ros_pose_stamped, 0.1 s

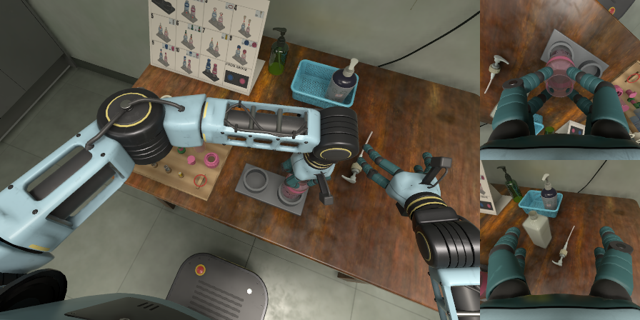R 548 -291 221, 86 19 -47, 21 -98 0, 112, tips 19 -66 131, 19 66 131, -19 66 131, -19 -66 131. L 454 -112 171, 6 1 -100, -49 87 -2, 18, tips 19 17 130, 19 -18 131, -19 -18 131, -19 17 130. Base. Camera 211 -41 711, 39 14 -91, 36 -93 1
right_pose: {position: {x: 0.5476, y: -0.2915, z: 0.2209}, orientation: {x: -0.854, y: -0.091, z: -0.510, w: 0.056}}
right_gripper: {position: 0.1117}
right_thumb: {thumb_x: 0.0186, thumb_y: -0.0660, thumb_z: 0.1311}
right_index: {index_x: 0.0186, index_y: 0.0659, index_z: 0.1311}
right_middle: {middle_x: -0.0186, middle_y: 0.0658, middle_z: 0.1312}
right_ring: {ring_x: -0.0186, ring_y: -0.0659, ring_z: 0.1311}
left_pose: {position: {x: 0.4543, y: -0.1122, z: 0.1706}, orientation: {x: -0.253, y: 0.967, z: -0.004, w: 0.029}}
left_gripper: {position: 0.0184}
left_thumb: {thumb_x: 0.0188, thumb_y: 0.0169, thumb_z: 0.1301}
left_index: {index_x: 0.0186, index_y: -0.0177, index_z: 0.1305}
left_middle: {middle_x: -0.0186, middle_y: -0.0176, middle_z: 0.1306}
left_ring: {ring_x: -0.0186, ring_y: 0.0173, ring_z: 0.1302}
base: {forward: 0.0000, left: 0.0000, turn_left: 0.000}

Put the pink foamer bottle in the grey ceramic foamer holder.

right_pose: {position: {x: 0.5476, y: -0.2912, z: 0.2210}, orientation: {x: -0.854, y: -0.091, z: -0.510, w: 0.056}}
right_thumb: {thumb_x: 0.0186, thumb_y: -0.0658, thumb_z: 0.1312}
right_index: {index_x: 0.0186, index_y: 0.0657, index_z: 0.1312}
right_middle: {middle_x: -0.0186, middle_y: 0.0657, middle_z: 0.1312}
right_ring: {ring_x: -0.0186, ring_y: -0.0657, ring_z: 0.1312}
left_pose: {position: {x: 0.4505, y: -0.1145, z: 0.1660}, orientation: {x: -0.253, y: 0.967, z: 0.000, w: 0.034}}
left_gripper: {position: 0.0035}
left_thumb: {thumb_x: 0.0181, thumb_y: 0.0057, thumb_z: 0.1260}
left_index: {index_x: 0.0196, index_y: 0.0033, index_z: 0.1205}
left_middle: {middle_x: -0.0176, middle_y: 0.0034, middle_z: 0.1206}
left_ring: {ring_x: -0.0176, ring_y: -0.0018, ring_z: 0.1222}
base: {forward: 0.0000, left: 0.0001, turn_left: 0.000}
